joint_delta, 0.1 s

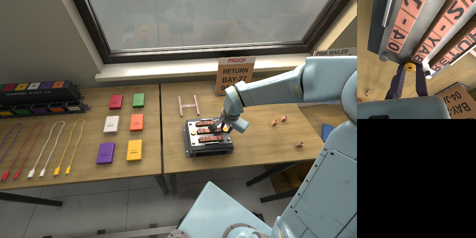R joints -20 27 28 119 -31 44 51, 381 282 84, 0 1 -100, 3 100 1, 23. Torso joints 501. Base. Camera -4 229 627, 45 35 -82, 62 -78 0

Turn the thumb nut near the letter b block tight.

R479495467500523495618496 B500500500
